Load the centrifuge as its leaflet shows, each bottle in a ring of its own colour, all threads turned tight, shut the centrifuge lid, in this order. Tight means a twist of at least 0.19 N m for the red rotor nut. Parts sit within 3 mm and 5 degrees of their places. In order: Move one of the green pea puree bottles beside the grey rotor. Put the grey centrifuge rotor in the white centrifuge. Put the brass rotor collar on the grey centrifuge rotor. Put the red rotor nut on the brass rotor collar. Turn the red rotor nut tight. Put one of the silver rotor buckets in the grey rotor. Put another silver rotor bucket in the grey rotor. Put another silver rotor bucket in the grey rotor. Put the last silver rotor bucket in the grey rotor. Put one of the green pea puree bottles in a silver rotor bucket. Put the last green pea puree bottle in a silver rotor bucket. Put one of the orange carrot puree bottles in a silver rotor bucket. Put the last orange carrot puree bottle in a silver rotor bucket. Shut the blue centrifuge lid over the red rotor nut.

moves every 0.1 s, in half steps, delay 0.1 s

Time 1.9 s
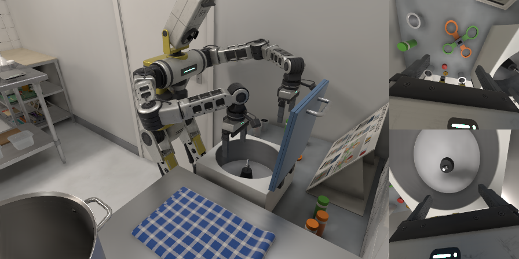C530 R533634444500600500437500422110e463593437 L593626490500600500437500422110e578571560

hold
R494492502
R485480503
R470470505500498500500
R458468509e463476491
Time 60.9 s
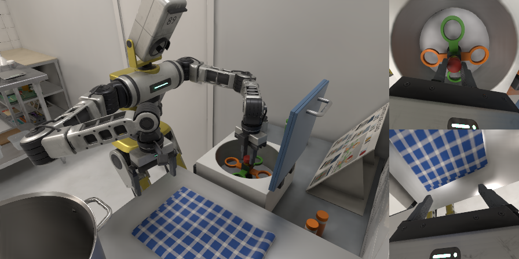C530 R469625390500600500424500434110e399588388 L546644439500600500552500415031e551595511

L498500501500616500500
L498500501500620500500e502490503
L498500501500620500500
L498500501500620500500
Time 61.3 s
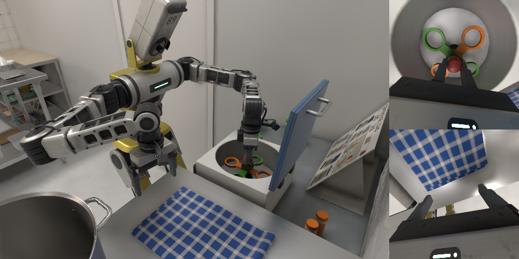C530 R469625390500600500425500434110e399588388 L546644439500600500472500404031e552593511

L500500500500620500500
L500500500500620500500
L501500502500618500500e501496502
L501500502500618500500
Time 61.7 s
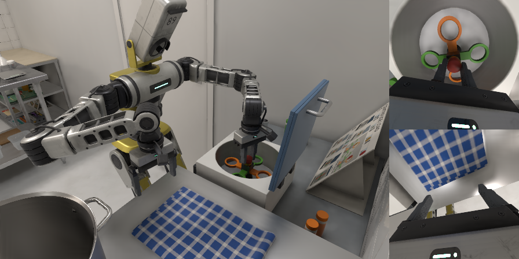C530 R469625390500600500424500434110e399588388 L546644439500600500413500451031e552593511

L501500502500620500500
L500500500501620502500e500492500
L500500500500618500500
L500500500500618500500
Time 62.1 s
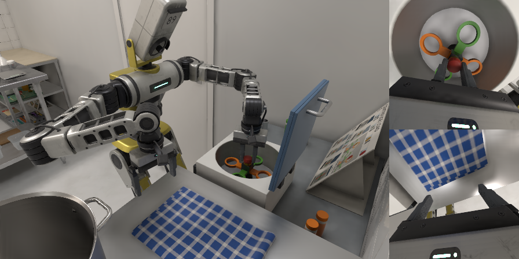C530 R469625390500600500425500434110e399588388 L546644439500600500412500547031e552592511

L501500502500620500500
L500500500500620500500
L500500500502620499500e499494498
L500500500500620500500
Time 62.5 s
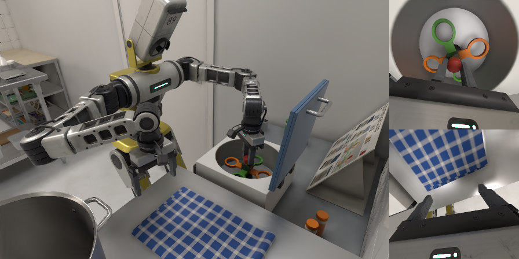C530 R469625390500600500424500434110e399588388 L546644439500600500481500598031e552592511

L500500500500618500500
L500500500500618500500e500496500
L500500500500620500500
L500500500500616500500
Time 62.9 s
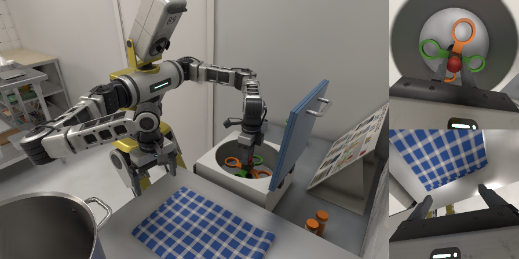C530 R469625390500600500425500434110e399588388 L546644439500600500564500577031e552591511

L500500500500592500500
L500500500500564500500
L500500500500534500500e501490502
hold
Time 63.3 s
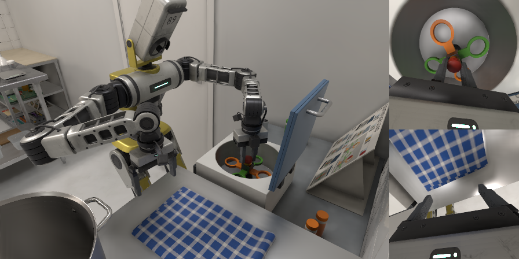C530 R469625390500600500425500434110e399588388 L546644439500600500597500523031e552591511

hold
hold
L500500500500500500512
hold
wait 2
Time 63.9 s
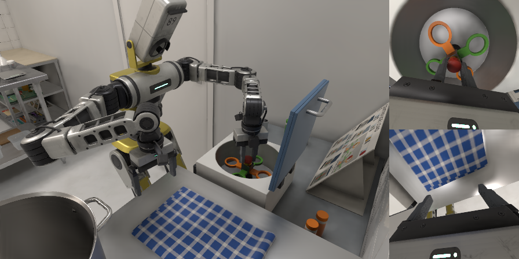C530 R469625390500600500424500434110e399589388 L546644439500600500599500514031e552590511

hold
hold
L500500500500496500500
L500500500500478500500
